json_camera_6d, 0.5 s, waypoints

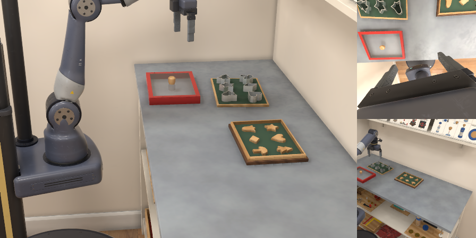R 17 -285 1943, -1 91 42, 36 39 -85, 110. Base. Camera 856, 1 -91 -42
{"arm": {"position": [0.017, -0.285, 1.943], "rotation": [0.933, -0.144, 0.331, 0.361, 0.394, -0.845], "gripper": 0.110}, "base": [0.000, 0.000, 0.000]}

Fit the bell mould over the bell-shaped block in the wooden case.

{"arm": {"position": [0.017, -0.285, 1.942], "rotation": [0.933, -0.145, 0.331, 0.361, 0.396, -0.845], "gripper": 0.110}, "base": [0.020, 0.035, 0.000]}
